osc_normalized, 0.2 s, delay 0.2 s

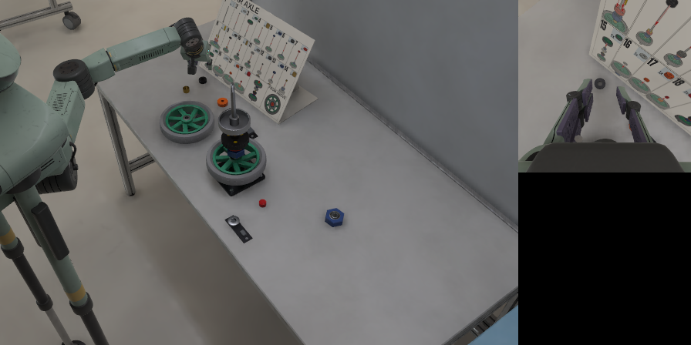R 941 157 99, 44 23 -87, 47 -88 0, 40. Base. Camera -209 -959 1334, 53 40 -75, 60 -80 0

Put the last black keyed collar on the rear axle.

[0.014, 0.014, -0.016, 0.002, 0.002, 0.016, 0.33, 0.000, 0.000, 0.000]
